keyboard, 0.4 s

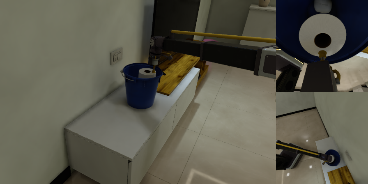R 131 556 1249, -1 100 0, -7 0 100, 0. Camera 793, 3 49 87, 100 -6 0

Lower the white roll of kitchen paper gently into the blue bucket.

> f3 z40
